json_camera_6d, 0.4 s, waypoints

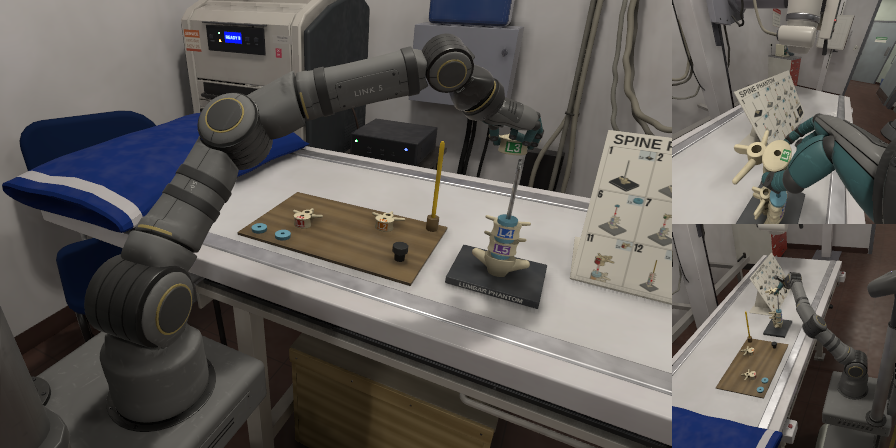R 301 -138 764, 24 41 88, 92 19 -35, 26, tips 13 13 104, 12 66 105, 6 38 53. Base. Camera 515, 1 -88 -47
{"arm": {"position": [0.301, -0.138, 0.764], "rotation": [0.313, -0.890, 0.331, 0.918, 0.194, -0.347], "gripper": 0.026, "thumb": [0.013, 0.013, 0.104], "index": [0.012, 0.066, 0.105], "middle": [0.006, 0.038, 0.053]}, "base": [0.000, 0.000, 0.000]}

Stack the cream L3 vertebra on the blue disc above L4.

{"arm": {"position": [0.315, -0.133, 0.755], "rotation": [0.312, -0.892, 0.327, 0.917, 0.193, -0.349], "gripper": 0.011, "thumb": [0.014, 0.030, 0.101], "index": [0.014, 0.050, 0.103], "middle": [0.006, 0.038, 0.053]}, "base": [0.000, 0.000, 0.001]}
